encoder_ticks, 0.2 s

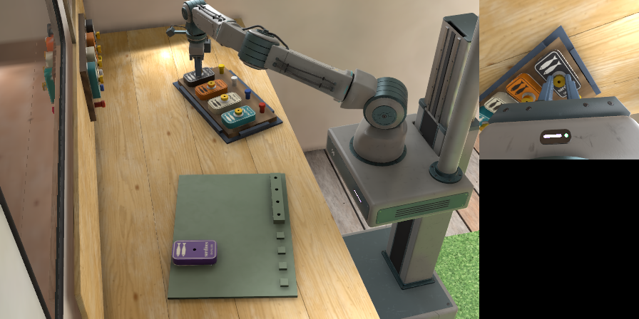R joints 28 72 -65 54 62 82 119, 502 -531 67, 1 0 -100, -25 -97 0, 22. Torso joints 489. Base. Camera 767 1180 1174, -17 -73 -66, -97 24 -1
2363,2865,1304,2658,2748,2981,3401,22,489,0,0,2048

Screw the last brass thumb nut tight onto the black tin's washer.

2362,2866,1304,2657,2746,2987,3413,34,489,0,0,2048
